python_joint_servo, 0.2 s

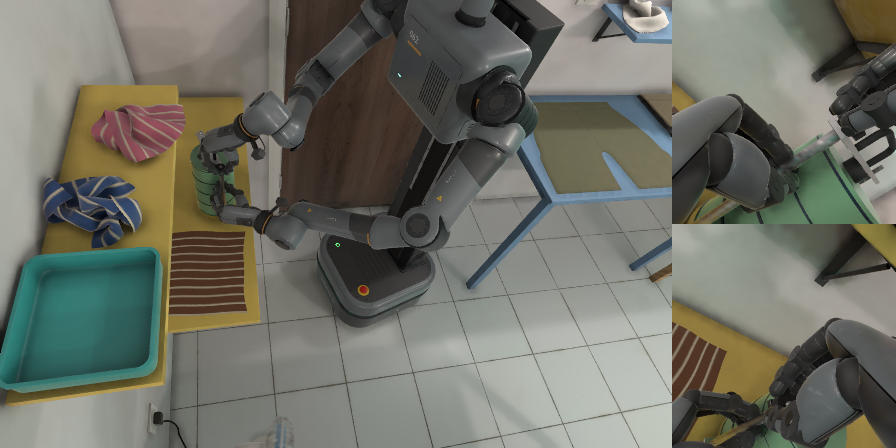R joints 38 14 -41 93 -4 -102 75, 620 -68 233, 6 -2 -100, 86 -50 6, 13, tips 17 30 123, 24 55 123, 6 65 126, -14 43 56. L joints 42 29 -77 73 66 28 79, 616 -79 150, 2 -100 1, -100 -2 0, 0, tips 17 -41 122, 24 -53 124, 6 -51 123, -13 -55 120. Torso joints 717. Base. Camera 768 619 1026, -36 -45 -82, -88 45 14
right.servo_j([0.666, 0.239, -0.710, 1.631, -0.071, -1.773, 1.301])
right.gripper.move(0.013)
right.move_thumb(0.017, 0.030, 0.123)
right.move_index(0.024, 0.055, 0.123)
right.move_middle(0.006, 0.065, 0.126)
right.move_ring(-0.014, 0.043, 0.056)
left.servo_j([0.727, 0.504, -1.337, 1.279, 1.152, 0.484, 1.376])
left.gripper.move(0.000)
left.move_thumb(0.017, -0.041, 0.122)
left.move_index(0.024, -0.053, 0.124)
left.move_middle(0.006, -0.051, 0.123)
left.move_ring(-0.013, -0.055, 0.120)
torso.move(0.717)
base.move(0.000, 0.000, 0.000)

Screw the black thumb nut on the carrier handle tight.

right.servo_j([0.665, 0.238, -0.706, 1.630, -0.068, -1.783, 1.300])
right.gripper.move(0.015)
right.move_thumb(0.017, 0.029, 0.123)
right.move_index(0.024, 0.056, 0.123)
right.move_middle(0.006, 0.066, 0.126)
right.move_ring(-0.013, 0.042, 0.056)
left.servo_j([0.726, 0.509, -1.338, 1.279, 1.153, 0.485, 1.381])
left.move_thumb(0.022, -0.065, 0.111)
left.move_index(0.023, -0.038, 0.117)
left.move_middle(0.006, -0.053, 0.125)
left.move_ring(-0.013, -0.051, 0.118)
